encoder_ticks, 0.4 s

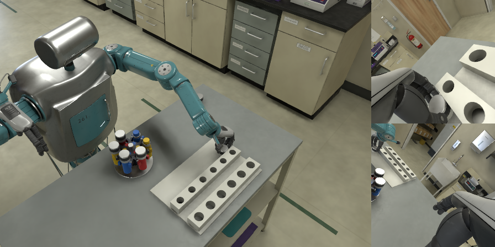R joints 142 77 -57 132 115 -116 61, 299 -314 322, 0 0 -100, 100 -1 0, 96, tips 15 -12 123, 21 106 124, 4 106 125. L joints 109 5 -114 39 77 -91 108, 693 218 43, 0 0 -100, -27 -96 0, 32, tips 15 -23 124, 22 -70 125, 4 -68 125. Torso joints 209. Base. Camera 1035 -568 1016, -40 59 -70, 83 56 1
3665,2925,1398,3545,3360,732,2738,96,15,-12,123,21,106,124,4,106,125,3283,2106,748,2495,2924,1013,3275,32,15,-23,124,22,-70,125,4,-68,125,209,0,0,2048

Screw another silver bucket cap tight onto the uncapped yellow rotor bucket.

3665,2926,1398,3545,3360,733,2738,96,15,-12,123,21,106,124,4,106,125,3333,2070,781,2413,2932,930,3237,17,16,-36,121,21,-60,123,5,-63,124,209,0,0,2048
